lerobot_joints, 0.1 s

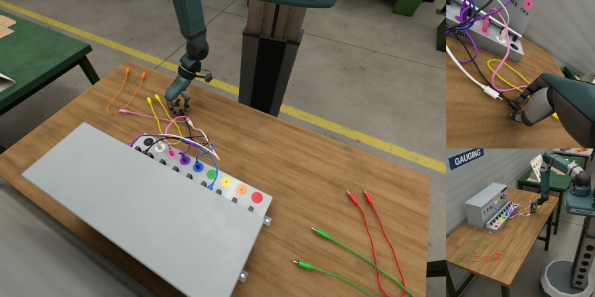R joints 33 69 117 -44 9, 443 -227 834, 6 8 -100, 76 -65 0, 11, tips 15 28 124, 15 64 125, 6 44 75. Torso joints 829. Camera 929 135 1447, -51 -20 -83, -35 94 -1
{"j1.pos": 33.3, "j2.pos": 69.3, "j3.pos": 117.2, "j4.pos": -43.8, "j5.pos": 9.4, "grip.pos": 11, "thumb_x.pos": 14.9, "thumb_y.pos": 28.5, "thumb_z.pos": 124.2, "index_x.pos": 15.2, "index_y.pos": 64.4, "index_z.pos": 125.1, "middle_x.pos": 6.4, "middle_y.pos": 43.6, "middle_z.pos": 74.8, "t1.pos": 828.6}

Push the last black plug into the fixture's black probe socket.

{"j1.pos": 33.3, "j2.pos": 69.4, "j3.pos": 117.2, "j4.pos": -43.8, "j5.pos": 9.4, "grip.pos": 4, "thumb_x.pos": 14.8, "thumb_y.pos": 33.5, "thumb_z.pos": 124.2, "index_x.pos": 15.2, "index_y.pos": 60.4, "index_z.pos": 125.1, "middle_x.pos": 6.5, "middle_y.pos": 43.7, "middle_z.pos": 74.6, "t1.pos": 828.6}
